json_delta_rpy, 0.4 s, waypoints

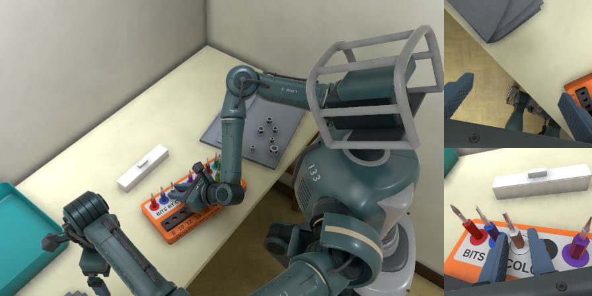R 495 12 57, 85 -14 -50, -16 -99 0, 25. L 490 352 251, 0 0 -100, 26 -97 0, 110. Base. Camera 161 638 1060, 19 -63 -76, -96 -29 1

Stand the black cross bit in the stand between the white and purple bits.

{"right": {"position": {"x": -61.0, "y": 10.1, "z": 36.6}}, "left": {"position": {"x": -0.1, "y": -0.1, "z": 0.0}}, "base": {"forward": -0.2, "left": -0.2, "turn_left": 0.0}}
